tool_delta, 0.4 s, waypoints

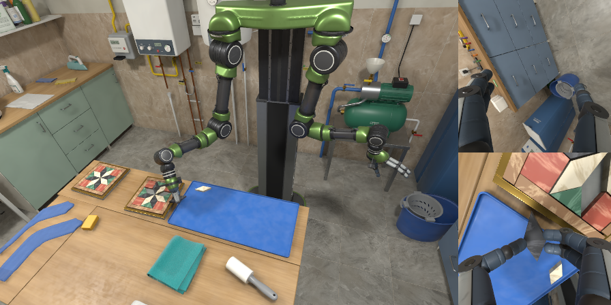R -344 970 814, 0 100 0, -35 1 94, 23, tips 0 -20 129, 12 20 131, -12 20 131. L 687 922 848, 59 71 -38, -39 66 64, 126, tips 0 75 145, 12 -74 147, -12 -74 147. Base. Camera 1874, -6 65 76, 100 9 0

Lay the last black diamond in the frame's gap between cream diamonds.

R558588505499500528485t500507497i500493497m500493497 L500500500 B500500500
